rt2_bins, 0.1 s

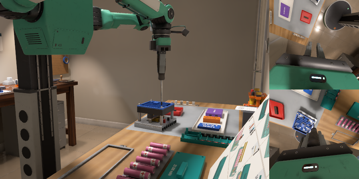R 573 6 247, -1 0 -100, 53 -85 -1, 29. L 415 341 442, 0 -1 -100, -96 -27 0, 18. Base. Camera 877 -852 309, -43 89 -15, 90 44 -1

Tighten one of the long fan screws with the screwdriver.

0 128 128 128 128 128 128 255 128 128 128 128 128 128 214 128 128 128
